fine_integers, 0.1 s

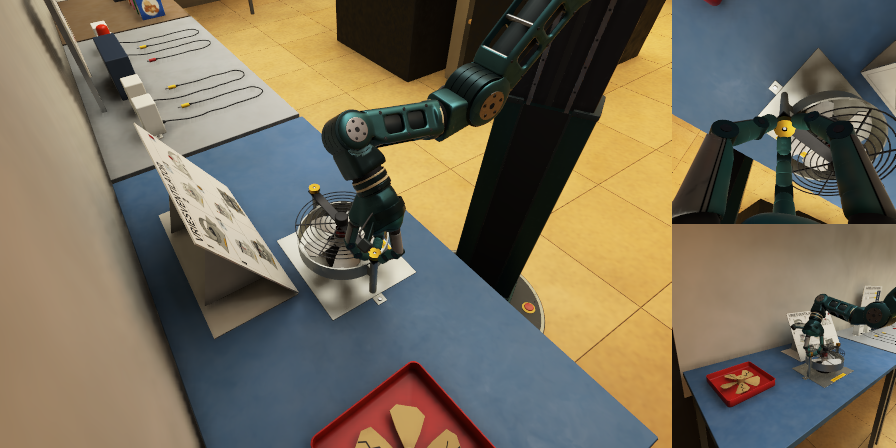R 517 -178 133, 0 0 -100, -26 -96 0, 19, tips 0 -18 151, 16 9 152, -15 9 153. Base. Camera 958 26 717, -58 -38 -72, -52 86 -4
51746,-17847,13257,-31133,4177,52,1939,0,-1783,15146,1643,949,15239,-1488,859,15260,0,0,0

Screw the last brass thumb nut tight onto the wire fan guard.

51762,-17844,13349,-29159,11788,-20,453,0,-1021,14802,348,181,14577,-139,109,14510,0,2,-1
